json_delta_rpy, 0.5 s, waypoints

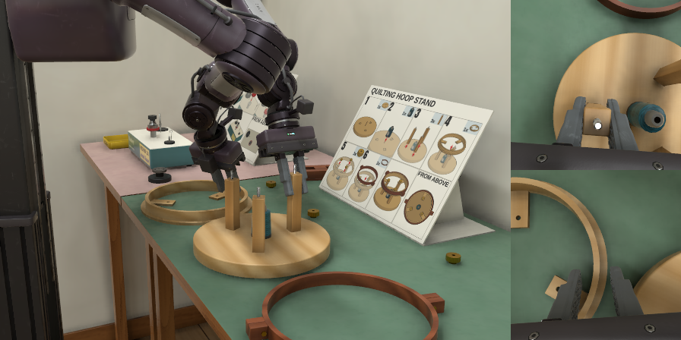R 319 133 74, 28 31 -91, 74 -67 0, 30. L 439 -31 117, 13 -41 -90, -95 -30 1, 21. Base. Camera 218 -1120 471, 12 95 -27, 99 -13 0

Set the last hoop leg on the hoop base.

{"left": {"position": {"x": -0.4, "y": -0.1, "z": -13.1}, "rotation": {"roll": 0.1, "pitch": 0.0, "yaw": 0.0}, "grip": 0.09}, "base": {"forward": 0.0, "left": 0.1, "turn_left": 0.0}}
